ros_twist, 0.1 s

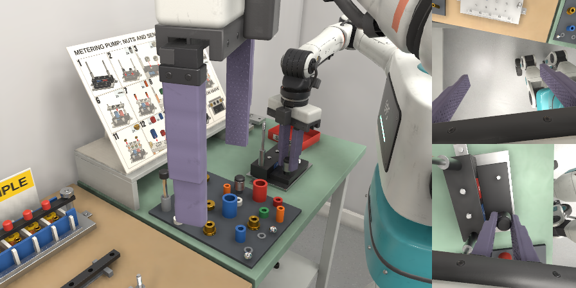R 314 -233 57, -1 0 -100, -82 57 0, 24. L 330 320 366, 0 0 -100, 0 -100 0, 128. Base. Camera 240 609 549, 27 -84 -47, -95 -31 0

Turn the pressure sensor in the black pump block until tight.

right_twist: {linear: {x: 0.000, y: 0.000, z: 0.000}, angular: {x: 0.01, y: 0.00, z: -2.01}}
right_gripper: {position: 0.000}
left_twist: {linear: {x: 0.000, y: 0.000, z: 0.000}, angular: {x: 0.00, y: 0.00, z: 0.00}}
left_gripper: {position: 0.128}
cmd_vel: {linear: {x: 0.000, y: 0.000}, angular: {z: 0.00}}
